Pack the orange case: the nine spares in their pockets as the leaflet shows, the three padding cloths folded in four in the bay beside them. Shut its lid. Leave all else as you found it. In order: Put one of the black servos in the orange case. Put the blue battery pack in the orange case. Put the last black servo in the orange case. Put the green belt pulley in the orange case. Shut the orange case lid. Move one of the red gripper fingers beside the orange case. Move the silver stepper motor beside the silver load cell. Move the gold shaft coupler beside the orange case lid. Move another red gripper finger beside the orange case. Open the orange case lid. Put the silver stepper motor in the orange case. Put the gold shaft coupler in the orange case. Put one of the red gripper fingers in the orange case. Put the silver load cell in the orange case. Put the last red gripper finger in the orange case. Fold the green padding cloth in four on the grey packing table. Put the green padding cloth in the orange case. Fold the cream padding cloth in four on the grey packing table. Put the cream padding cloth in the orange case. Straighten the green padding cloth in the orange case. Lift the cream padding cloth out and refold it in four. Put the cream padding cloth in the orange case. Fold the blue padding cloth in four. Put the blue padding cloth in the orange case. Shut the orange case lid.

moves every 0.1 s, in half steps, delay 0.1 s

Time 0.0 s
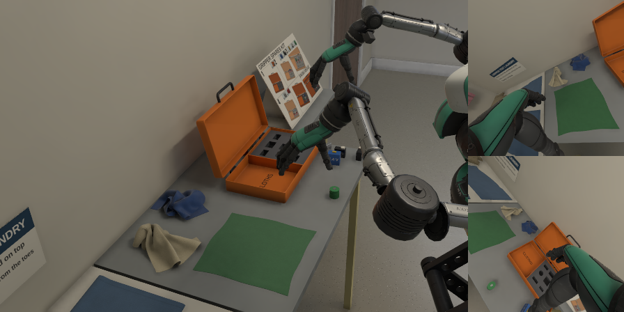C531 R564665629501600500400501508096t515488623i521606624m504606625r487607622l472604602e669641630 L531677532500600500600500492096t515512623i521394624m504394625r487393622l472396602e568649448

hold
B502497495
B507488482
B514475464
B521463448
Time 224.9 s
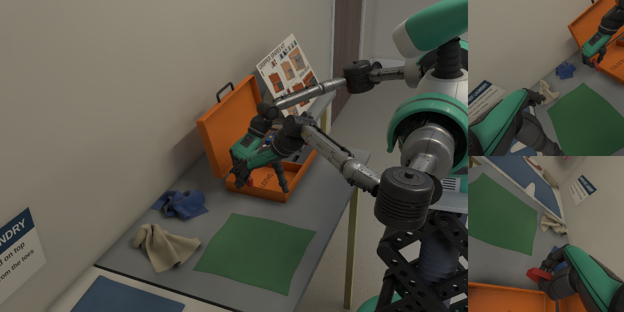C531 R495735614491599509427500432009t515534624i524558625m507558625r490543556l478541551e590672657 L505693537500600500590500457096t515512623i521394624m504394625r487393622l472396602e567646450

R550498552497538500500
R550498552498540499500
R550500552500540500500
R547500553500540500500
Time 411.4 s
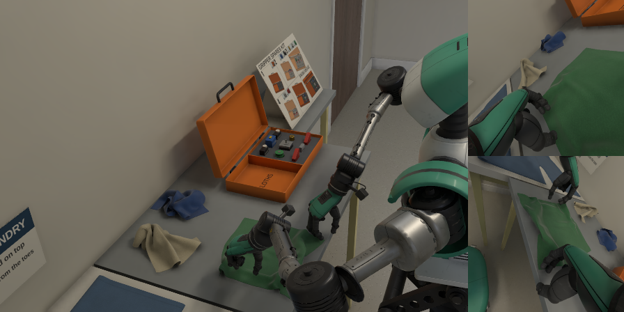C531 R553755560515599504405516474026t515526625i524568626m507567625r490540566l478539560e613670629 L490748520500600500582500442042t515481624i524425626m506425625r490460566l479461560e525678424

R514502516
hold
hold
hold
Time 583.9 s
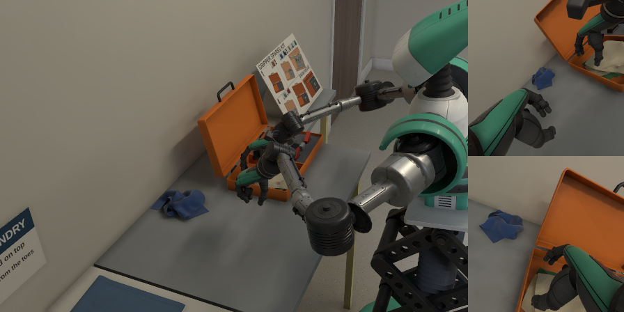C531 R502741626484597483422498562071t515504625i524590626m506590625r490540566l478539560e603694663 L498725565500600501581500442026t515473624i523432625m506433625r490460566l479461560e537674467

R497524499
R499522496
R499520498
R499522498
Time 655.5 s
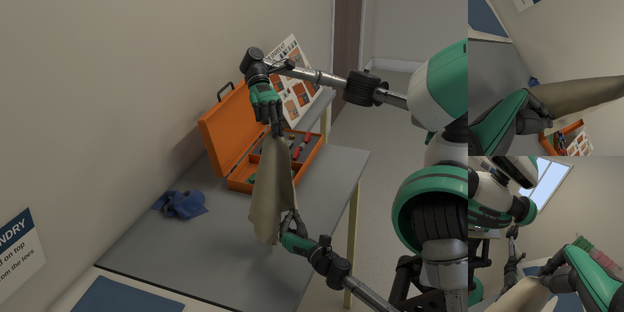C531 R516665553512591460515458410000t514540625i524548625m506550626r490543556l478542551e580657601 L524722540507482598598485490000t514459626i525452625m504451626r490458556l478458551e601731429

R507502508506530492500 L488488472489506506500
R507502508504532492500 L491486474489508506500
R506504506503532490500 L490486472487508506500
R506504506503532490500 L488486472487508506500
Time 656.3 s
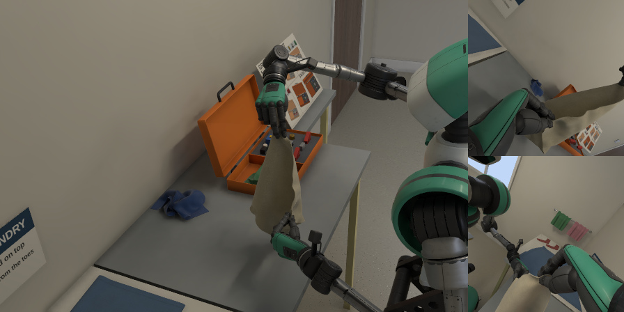C531 R518667556506592462471465411000t514540625i524548625m506550626r490543556l478542551e595659615 L520718530518499598598491482000t514459626i525452625m504451626r490458556l478458551e597729421

R510506511499530490500 L488480483487506511500
R510508511497530491500 L488480485485506512500
R508508512495532491500 L487476487485506512500
R508508512495532491500 L487476487485508512500
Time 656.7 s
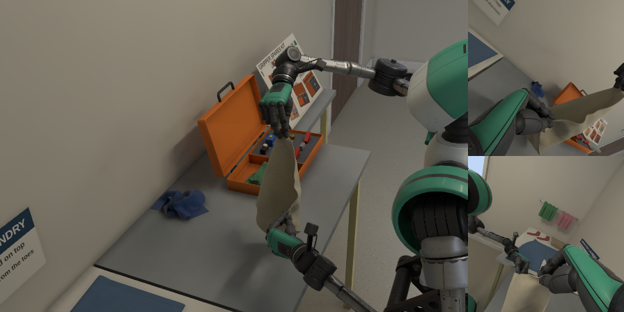C531 R520669559504591459450467420000t514540625i524548625m506550626r490543556l478542551e603658620 L518714526521510597598496479000t514459626i525452625m504451626r490458556l478458551e593728419

R510508511495532491500 L487476487485508512500
R510508511495530491500 L489476487485508512500
R510508511495530491500 L489476487485506512500
R510508511496532489500 L489476487485506512500
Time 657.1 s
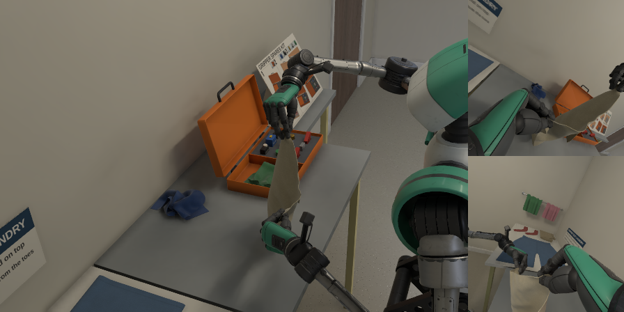C531 R522670561500590456432468434000t515540625i524548625m506550626r490543556l478542551e612659623 L515710524525522594596501474000t514459626i525452625m504451626r490458556l478458551e585726415

R510508511496532489500e542486511 L487476487485506512500
R510506511495532491500 L487476487484508510500
R510508511495530491500 L487476487485508512500
R510512511495530491500 L490478489485506512500
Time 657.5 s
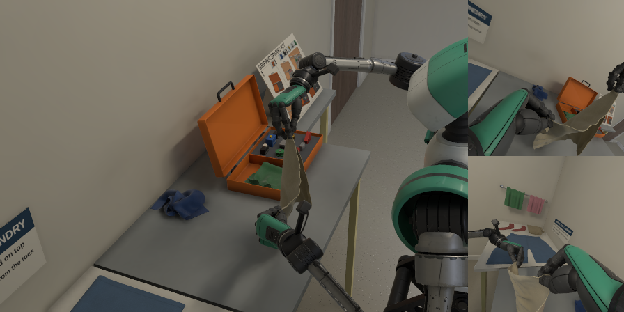C531 R524672563496588453417471453000t515541625i524548625m506550626r490543556l478542551e620657626 L513705521528534590595506469000t514459626i525452625m504451626r490458556l478458551e578723412

R510510511495532491500 L491476492483504512500
R510512511494532494500 L491474492482504510500
R512512511492530494500 L492472494480502511500
R512516511490530495500 L492470496479502513500
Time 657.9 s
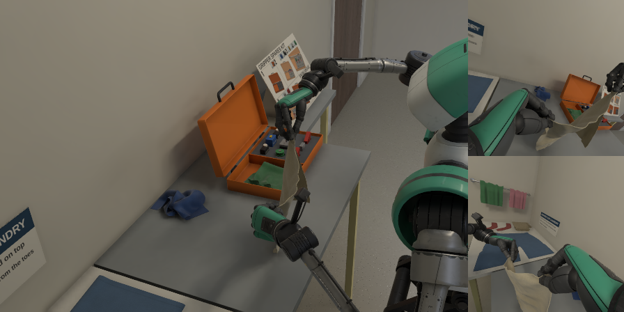C531 R526674565491586451407474473000t515541625i524548625m506550626r490543556l478542551e628657627 L511701519527546584593509465000t514459626i525452625m504451626r490458556l478458551e570719410

R512516511489532498500 L494470500479500513500
R513518513489532498500 L494472500479500513500
R514518510490530497500 L496472499479500513500
R514518510490530495500 L495470498479502512500
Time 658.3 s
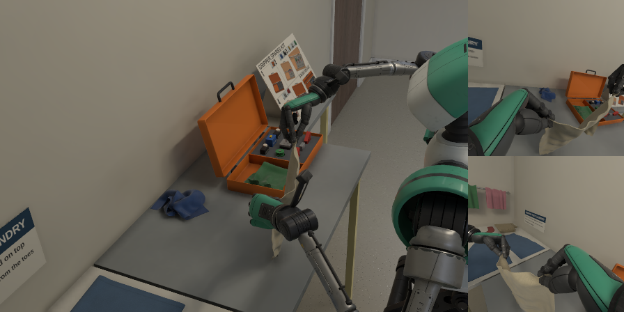C531 R528678567481583447403476496000t514541625i524548625m506550626r490543556l478542551e636658627 L509696519522560576592513463000t514459626i525452625m504451626r490458556l478458551e560714409

R514516510488530496500 L495470498479502512500
R512516511488532496500 L494472500479500513500
R511518509488532496500 L494472500479500513500
R511518509490530497500 L493472498479500513500
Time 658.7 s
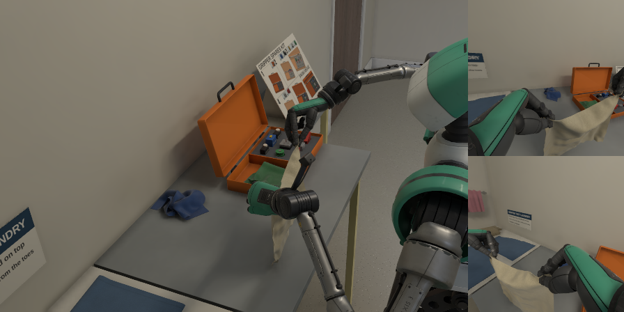C531 R530681569472579446404479519000t514541625i524548625m506550626r490543556l478542551e643659627 L508690518517573567591515461000t514458626i525452625m504451626r490458556l478458551e551707409

R511516509490528497500 L495474498480500511500
R511512507490524497500 L496478499482500510500
R508508506493518498500 L498482501487500506500
R506506504496512499500 L498488501491502505500
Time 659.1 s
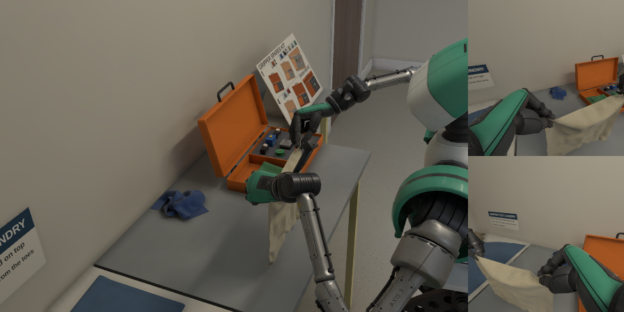C531 R532684571464576447409482537000t515541625i524548625m506550626r490543556l478542551e647660627 L506686517511582557589517458000t514458626i525452625m504451626r490458556l478458551e542700412

hold
hold
hold
hold
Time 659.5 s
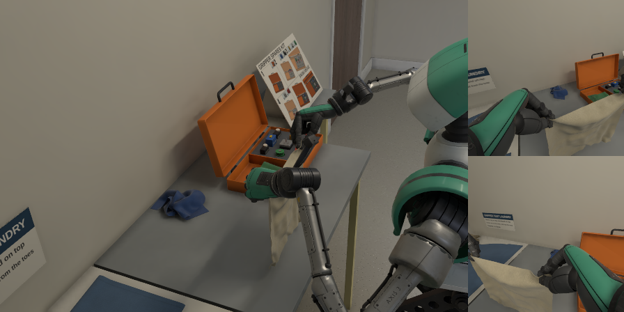C531 R533685571462576447410483541000t515541625i524548625m506550626r490543556l478542551e649661627 L506685517510583554589517457000t514458626i525452625m504451626r490458556l478458551e540699413

R500500500500502500500
hold
L500498500
R494498502 L494498502
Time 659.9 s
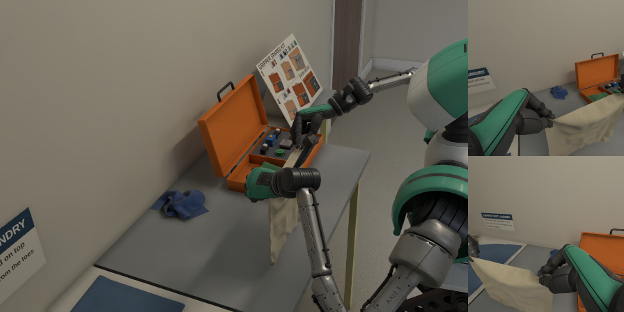C531 R532685571461576447411483541000t515541625i524548625m506550626r490543556l478542551e648661627 L506685517510583554589517457000t514458626i525452625m504451626r490458556l478458551e540699413

R485498505499500498500 L485498505
R470500512499500496500 L470500510497498499500
R453500518501500496500e460486505 L453500516497498497500
R439500525501500496500 L436498522497500497500
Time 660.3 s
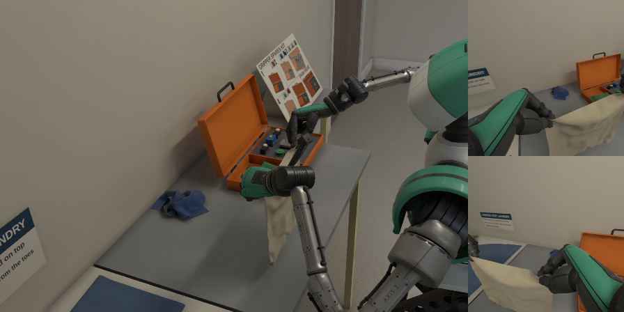C531 R529685573463576447410485541000t515541625i524548625m506550626r490543556l478542551e646660627 L502685519510584554589516458000t514458626i525452625m504451626r490458556l478458551e538699415

R428498529500500494500 L425498528497500497500
R422500531500502494500 L421496529497498497500
R422500531500502494500 L421496529495498498500
R424500532500502494500 L421496527495498498500
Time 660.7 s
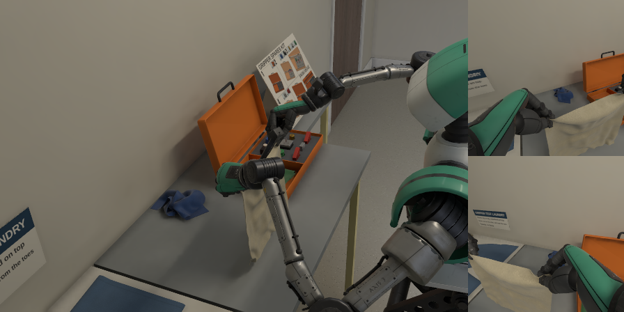C531 R514685579466578447410489541000t515541625i524548625m506550626r490543556l478542551e633657627 L487685524513585551590512457000t514458626i525452625m504451626r490458556l478458551e532698424

R426500532498502494500e435490489 L422498527
R429500528501502496500e440488487 L427500527497498499500
R435502526501502497500e444492485 L434502525497500499500
R442504522 L442502522498500501500
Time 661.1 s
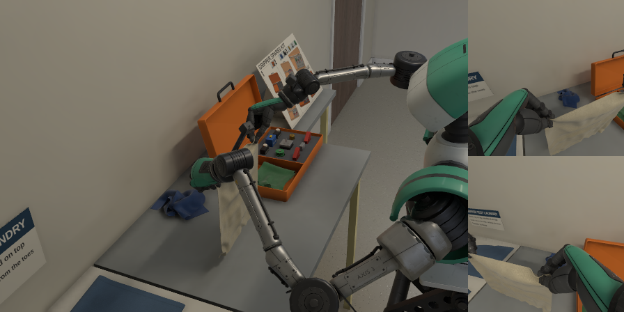C531 R499686585469579447409493542000t515541625i524548625m506550626r490543556l478542551e620656625 L472685530515586549590509457000t514458626i525452625m504451626r490458556l478458551e525695435

R450506519502502499500 L450506519498498501500
R455506517 L453506518499498503500
R458508519502500499500 L455506517499498503500
R457508517502500499500 L456508515499498503500
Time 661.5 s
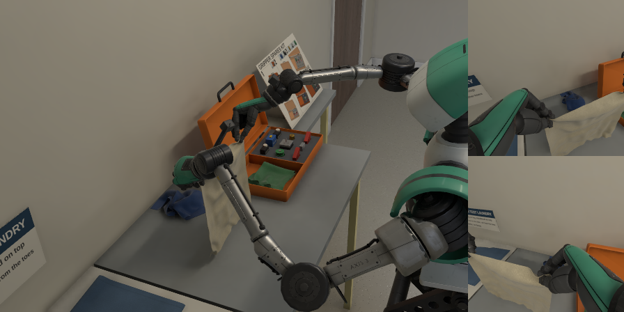C531 R489687589470580448410493542000t515541625i524548625m506550626r490543556l478542551e610656623 L462686534515587547590508457000t514458626i525452625m504451626r490458556l478458551e522692443

R457506517 L457506517
R464508512503502501500 L465510514499500503500
R476510510505502502500 L475510508499500504500
R492514503505502502500 L492514501500498506500
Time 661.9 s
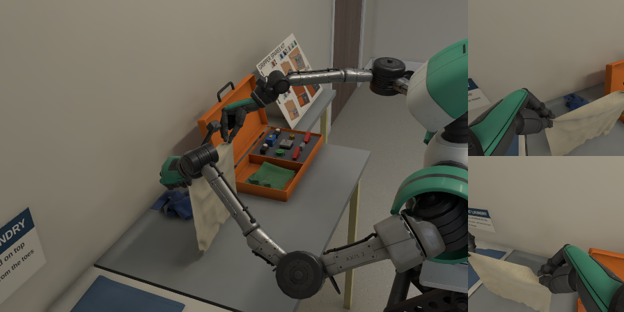C531 R481689593470581449410493542000t515541625i524548625m506550626r490543556l478542551e603657619 L454688537514587547590509457000t514458626i525452625m504451626r490458556l478458551e521689449

R507516496504502505500 L507516496502498506500
R520518489504500507500e523498511 L520518491503500508500
R527518486504500507500 L529518486503500508500
R533520486504500507500 L533520485503500508500
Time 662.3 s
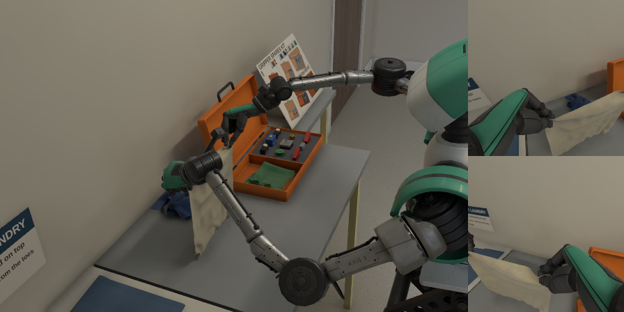C531 R483693592467581452410488542000t515541625i524548625m506550626r490543556l478542551e604658620 L455692536509587548590513458000t514458626i525452625m504451626r490458556l478458551e522692447

R535522484504500507500 L535522484504500507500
R526516489504500505500 L526518489
R511506494
R502502499 L502500499
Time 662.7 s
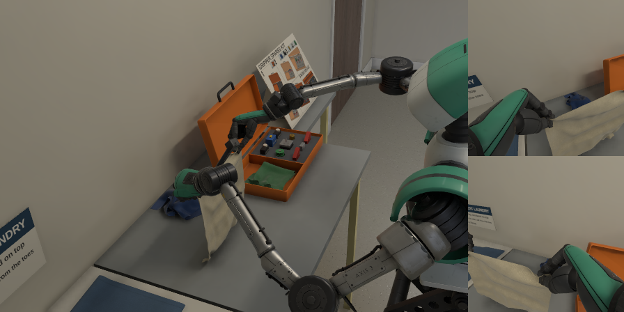C531 R488696589463581454411483542000t515541625i524548625m506550626r490543556l478542551e610659623 L461695533505587550589518458000t514458626i525452625m504451626r490458556l478458551e526698440

hold
hold
R516508492503500501500 L517510494501500504500
R533518485504498505500 L533522486500502506500
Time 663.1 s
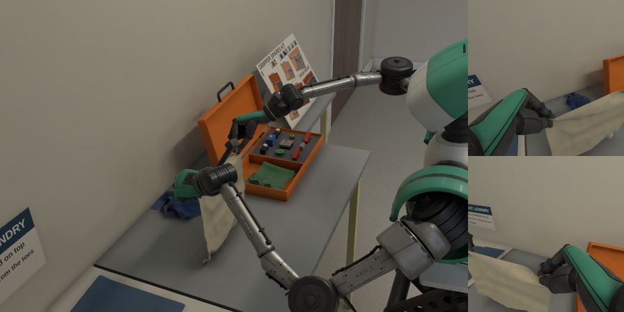C531 R488697589464581454411484542000t515541625i524548625m506550626r490543556l478542551e610659623 L461695534506587550589518458000t514458626i525452625m504451626r490458556l478458551e526698440

R543526479506500506500 L542530479501500508500
R543524479507500508500 L543526479503500508500
R543526479505500509500 L542526479503500508500
R542528481504500507500e537516510 L542528481503500508500
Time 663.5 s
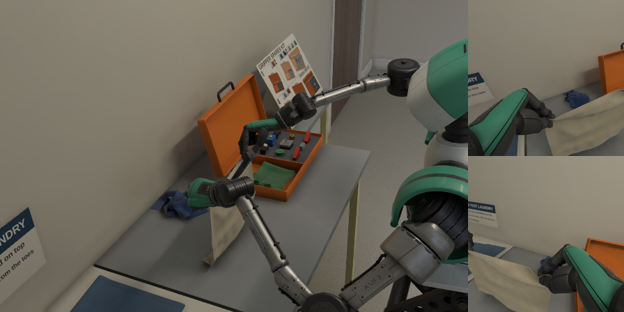C531 R497701585460581458411477541000t515541625i524548625m506550626r490543556l478542551e616661625 L469701530501586551588524459000t514458626i525452625m504451626r490458556l478458551e531702432

R542528481504500507500e530514507 L542528481503500508500
R542526481504500507500 L544528481503500508500e534508450
R543530479504500505500 L542528479503500508500
R542528479504500505500 L542528481502500506500
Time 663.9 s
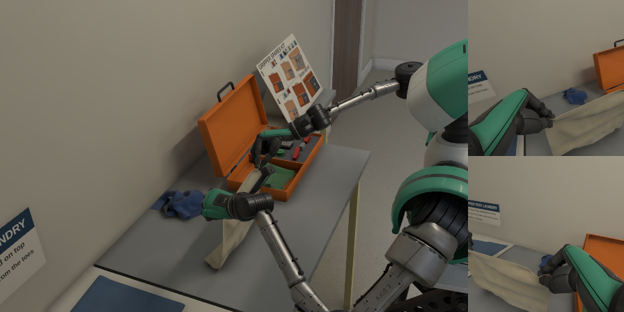C531 R505707581456581461413472540000t515541625i524548625m506550626r490543556l478542551e623665627 L477707526496585552586529459000t514458626i525452625m504451626r490458556l478458551e538705422

R542528481504500505500 L542530481502500506500
R540528482504500505500 L542530481
R540530482503500503500 L542530479501500504500
R540530480503500503500 L540528480501500504500
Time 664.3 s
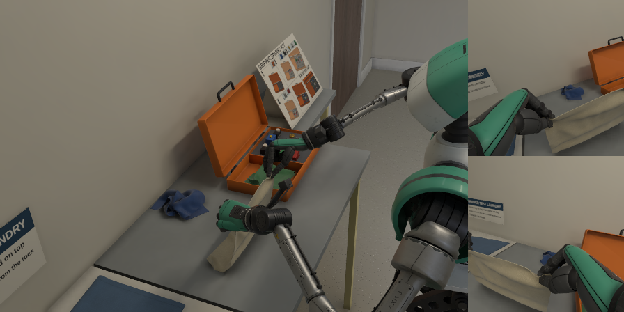C531 R513713577453580463414468539000t515541625i524548625m506550626r490543556l478542551e630669627 L486712522492584553585533460000t514458626i525452625m504451626r490458556l478458551e545706414

R540528482503500503500 L540528482501500504500
R540528482501500504500 L540528482499500504500
R539530484501500504500 L538528483499500504500
R537530483503500501500 L537530483
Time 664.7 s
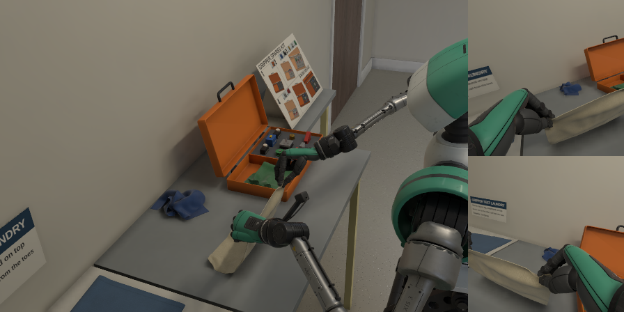C531 R521719574451580464415465539000t515541625i524548625m506550626r490543556l478542551e635673627 L494718518489584554584536460000t514458626i525452625m504451626r490458556l478458551e552706407

R533530485 L533530485501500502500
R531528485502502499500 L531530485
R531528485504502499500 L531528485498500501500
R529528486 L529528486
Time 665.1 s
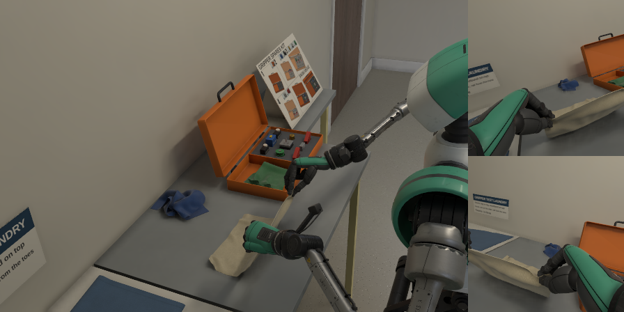C531 R528725570451580466415464539000t515541625i524548625m506550626r490543556l478542551e639676627 L500724515488583554584537460000t514458626i525452625m504451626r490458556l478458551e560706402

R526526489 L525524487498498501500
R522522490502500499500 L522522490
R517516494 L516514492
R511510496 L511510494
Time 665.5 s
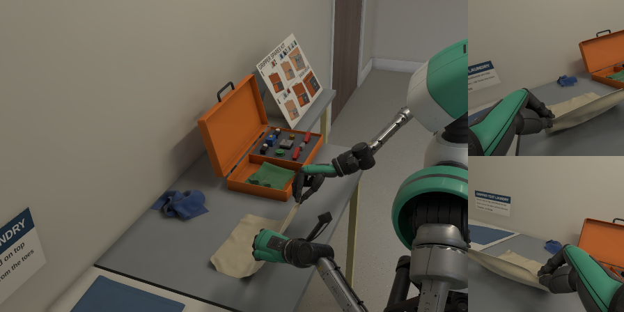C531 R533730568451581468415464538000t515541625i524548625m506550626r490543556l478542551e641678626 L505729513488584553584537460000t514458626i525452625m504451626r490458556l478458551e566707400

R506506498 L505506496
hold
hold
hold
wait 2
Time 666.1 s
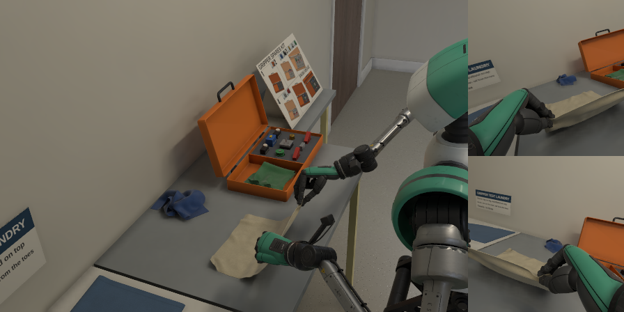C531 R534731568451581468415464538000t515541625i524548625m506550626r490543556l478542551e642678626 L506730512488584553584537460000t514458626i525452625m504451626r490458556l478458551e567707399

R496498501499502498500e492492503 L496498501497500499500
R491498503500502494500 L491498505496500495500
R482498508498502488500 L482498510494500489500
R475498513497500484500 L475498515491500486500
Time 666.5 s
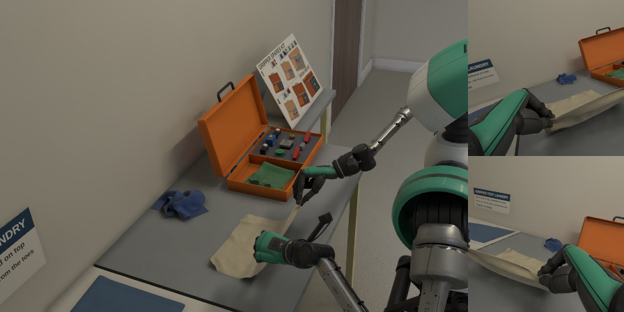C531 R533731568453582468414466539000t515541625i524548625m506550626r490543556l478542551e640677626 L505730513490585551585535460000t514458626i525452625m504451626r490458556l478458551e566707400

R465496516495500480500 L468498517490500482500
R462496517497502478500 L462498519488500483500
R460498518497502478500 L460498520487500481500
R462498517497502478500 L463496521488500483500
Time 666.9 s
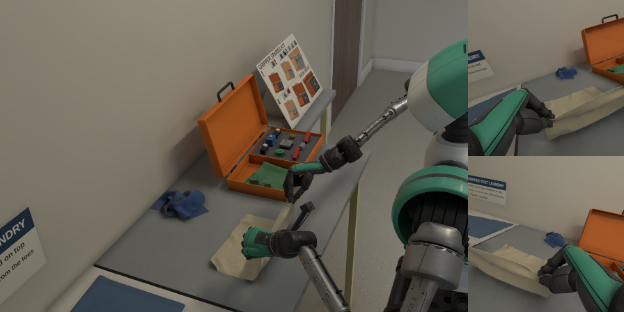C531 R526731571464587466411480541000t515541625i524548625m506550626r490543556l478542551e634675627 L499730516500589545588521458000t514458626i525452625m504451626r490458556l478458551e556707406

R462498517495500480500 L463498521488500485500
R462500517495500480500 L462500519488500485500
R462504517495500480500 L462502519488500485500
R462506517495502480500e453480493 L462506519488500485500
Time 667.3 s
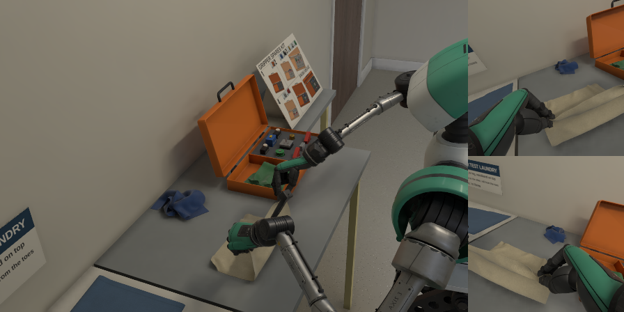C531 R519731575477590463409494542000t515541625i524549625m506550626r490543556l478542551e625672626 L492730520510592537590507457000t514458626i525452625m504451626r490458556l478458551e546709416

R462510519495502480500 L462510519488500485500
R462512519496500482500 L462512519488500485500
R463514517496500482500 L464512519488500485500
R465514516498500482500 L466514518488500485500
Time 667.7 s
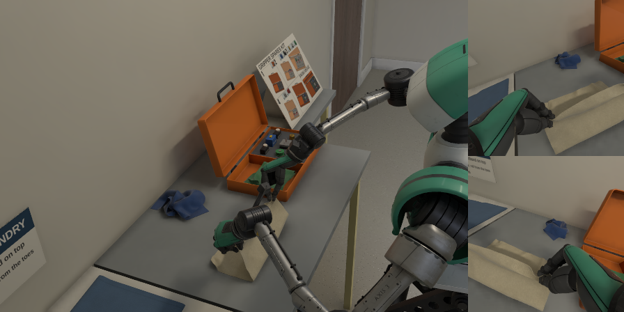C531 R512733578489591459410507542000t515541625i524549625m506550626r490543556l478542551e616669625 L484733524521593530590494457000t514458626i525452625m504451626r490458556l478458551e539710426

R469516515498500482500 L467516515489500487500
R471518514497500484500 L471520514490500489500
R473522514497500486500 L473522514490500491500
R473524514498500488500 L473524514490500491500
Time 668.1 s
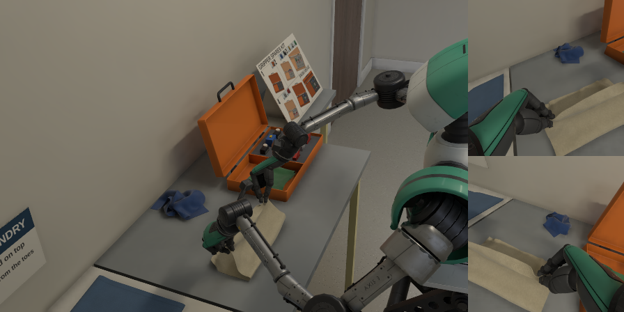C531 R506737581500590457411519541000t515541625i524549625m506550626r490543556l478542551e607669622 L479737527530593523589482457000t514458626i525452625m504451626r490458556l478458551e534708436

R474526511498500488500 L474524511490500491500
R476526510498500488500 L476524510492500490500
R478524510498500488500 L478522510493500492500
R480522509500500487500 L480522509493502492500
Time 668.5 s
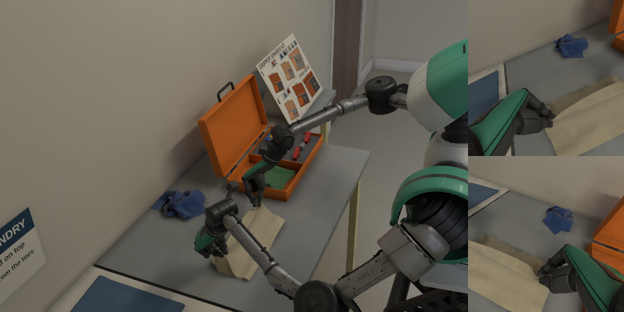C531 R501742584508589455413528541000t515541625i524549625m506550626r490543556l478542551e600672618 L474742529537591517587473459000t514458626i525451625m504451626r490458556l478458551e530707445

R484522508500498487500 L482522508491502492500
R486522507499498490500 L486522507492500494500
R487522506499500492500 L487520506494500496500
R489518506500500494500 L489516506496500495500
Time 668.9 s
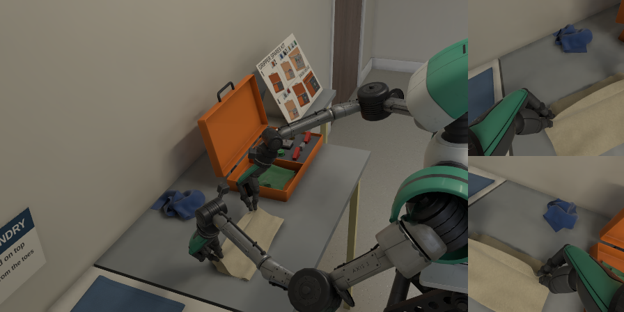C531 R498747585515588454415535539000t515541625i524549625m506550626r490543556l478542551e594674613 L471746530542590512585466460000t514458626i525451625m504451626r490458556l478458551e528705452

R492510503500500494500 L493512504496500495500
R494506502 L494508502
hold
R500502500
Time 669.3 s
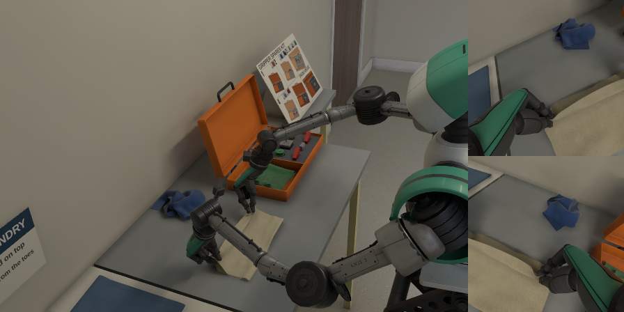C531 R496749586518587454417538539000t515541625i524549625m506550626r490543556l478542551e590676610 L469749531545589510584462460000t514458626i525451625m504451626r490458556l478458551e527704456

hold
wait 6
R500500500
R498502501 L500502500
R498506501 L498506501
